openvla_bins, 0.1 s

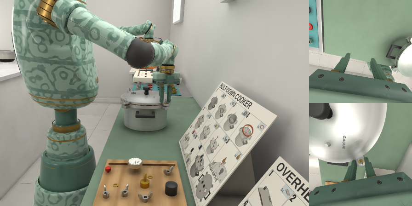R 47 -15 1058, -4 96 27, 92 -7 39, 24. L -45 -228 1445, -4 96 27, 2 27 -96, 60. Base. Camera 422, 4 -96 -27

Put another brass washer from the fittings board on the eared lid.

127 125 116 128 128 128 55 128 128 128 128 128 128 140 128 128 128
